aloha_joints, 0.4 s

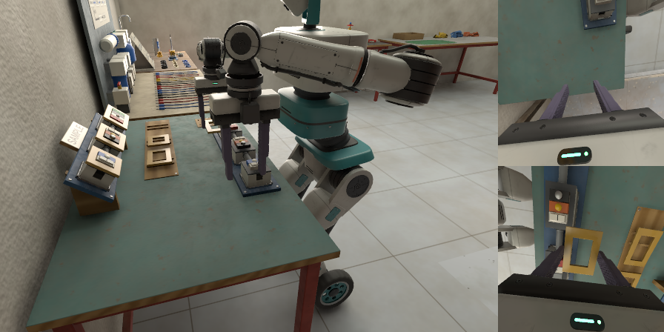R joints 87 26 -79 111 -90 100 -3, 385 -67 114, 0 -1 -100, 100 -3 0, 83. L joints 116 72 -102 97 -80 102 -66, 428 421 188, 0 0 -100, -100 3 0, 62. Torso joints 271. Base. Camera 595 950 508, -27 -83 -49, -95 32 -1
[2.025, 1.253, -1.777, 1.696, -1.402, 1.777, -1.160, 0.48, 1.512, 0.447, -1.384, 1.933, -1.568, 1.749, -0.055, 0.65, 0.271, 0.000, 0.000, 0.000]

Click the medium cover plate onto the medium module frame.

[2.028, 1.253, -1.781, 1.696, -1.401, 1.777, -1.159, 0.48, 1.568, 0.207, -1.438, 1.920, -1.528, 1.699, 0.178, 0.57, 0.270, 0.000, 0.000, 0.000]
